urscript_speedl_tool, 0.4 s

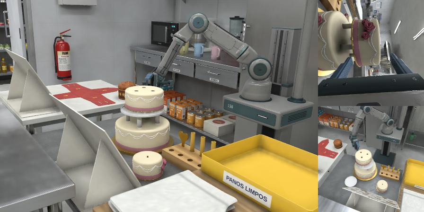R -46 357 1419, -20 0 -98, 2 -100 0, 93. Base. Camera 557, 1 29 96, 100 -2 0

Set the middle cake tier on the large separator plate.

speedl(in_tool([-0.007, 0.046, 0.020, 0.02, -0.45, 0.00]), a=5)
rq_move(40)
set_base([0.000, 0.000, 0.000])
